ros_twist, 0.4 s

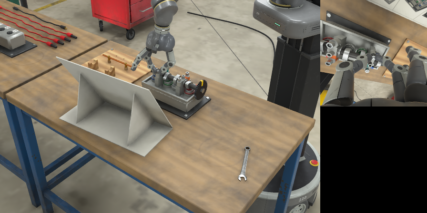R 614 -79 939, 7 -7 -99, 70 -71 10, 7, tips 0 -17 175, 30 96 176, 0 14 178, -30 103 173. Base. Camera 1258 1239 1803, -36 -73 -58, -89 45 -1

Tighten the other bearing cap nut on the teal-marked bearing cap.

twist: {linear: {x: 0.000, y: 0.000, z: 0.000}, angular: {x: 0.00, y: -0.02, z: -0.07}}
gripper: {position: 0.000}
thumb: {thumb_x: 0.000, thumb_y: 0.000, thumb_z: 0.000}
index: {index_x: 0.000, index_y: 0.000, index_z: 0.000}
middle: {middle_x: 0.000, middle_y: -0.004, middle_z: -0.002}
ring: {ring_x: 0.000, ring_y: 0.000, ring_z: 0.000}
cmd_vel: {linear: {x: 0.000, y: 0.000}, angular: {z: 0.000}}
